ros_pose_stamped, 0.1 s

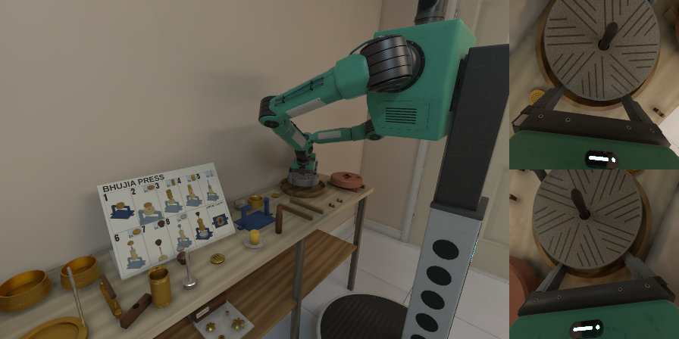R 631 -257 77, -18 33 -93, 87 49 0, 110. L 548 -112 79, 15 -24 -96, -86 -50 -1, 110. Base. Camera -178 966 550, 68 -67 -30, -70 -71 0
right_pose: {position: {x: 0.6308, y: -0.2568, z: 0.0767}, orientation: {x: -0.496, y: -0.847, z: -0.097, w: 0.163}}
right_gripper: {position: 0.1100}
left_pose: {position: {x: 0.5479, y: -0.1120, z: 0.0787}, orientation: {x: 0.858, y: -0.494, z: 0.123, w: 0.067}}
left_gripper: {position: 0.1100}
base: {forward: 0.0000, left: 0.0000, turn_left: 0.000}

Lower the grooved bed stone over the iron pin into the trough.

right_pose: {position: {x: 0.6238, y: -0.2429, z: 0.0681}, orientation: {x: -0.484, y: -0.849, z: -0.106, w: 0.183}}
left_pose: {position: {x: 0.5542, y: -0.1222, z: 0.0734}, orientation: {x: 0.856, y: -0.490, z: 0.148, w: 0.077}}
